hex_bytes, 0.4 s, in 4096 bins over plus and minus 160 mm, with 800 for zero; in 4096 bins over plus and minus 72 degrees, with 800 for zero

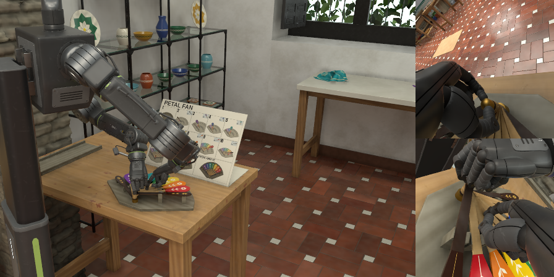R -157 754 1429, -2 100 1, -93 -2 36, 0, tips 27 66 79, 24 93 102, 4 34 54, -8 31 49, -19 32 45. L -248 750 1394, 0 100 0, -17 0 99, 4, tips 15 -26 90, 15 -48 92, 6 -37 53, -8 -35 48, -18 -35 43. Base. Camera 1639, 1 36 93, 100 -2 0

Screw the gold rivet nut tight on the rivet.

800800800800800800FFF8008008008008008008008008008008008008008008008058067FF7FE801967FFF8008008008008008008008008007F47EC7EC800800800800800800
